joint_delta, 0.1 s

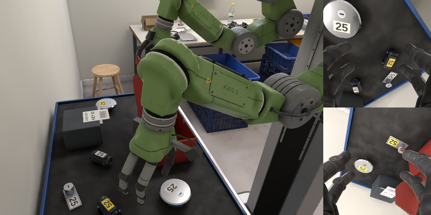R joints 5 -40 95 73 125 141 5, 473 -231 164, 31 -3 -95, -40 90 -16, 76, tips 18 -46 147, 18 46 147, -18 46 147, -18 -46 147. L joints 6 8 63 48 60 -143 -85, 594 235 116, 14 -4 -99, 73 68 7, 76, tips 18 46 147, 18 -46 147, -18 -46 147, -18 46 147. Torso joints 815. Base. Camera 670 582 518, -24 -81 -53, -96 28 2

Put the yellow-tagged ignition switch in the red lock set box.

R501498501501500501499501t500500500i500501500m500501500r500499500 L486693318417444581363501t500500500i500500500m500500500r500500500
